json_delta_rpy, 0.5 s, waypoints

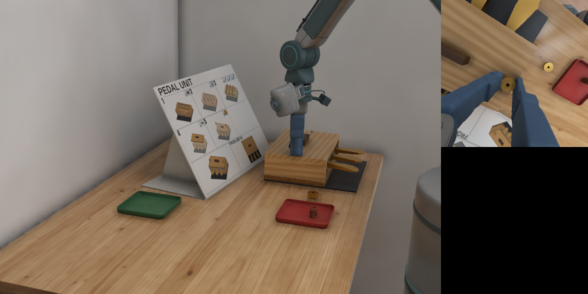R 287 489 96, 0 -2 -100, -96 -29 1, 24. Base. Camera -1160 123 561, 89 35 -30, 38 -93 2

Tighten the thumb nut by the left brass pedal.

{"arm": {"position": {"x": 3.7, "y": 14.1, "z": -1.2}, "rotation": {"roll": 0.8, "pitch": -0.6, "yaw": -69.1}, "grip": 0.23}, "base": {"forward": -0.1, "left": 0.0, "turn_left": 0.0}}
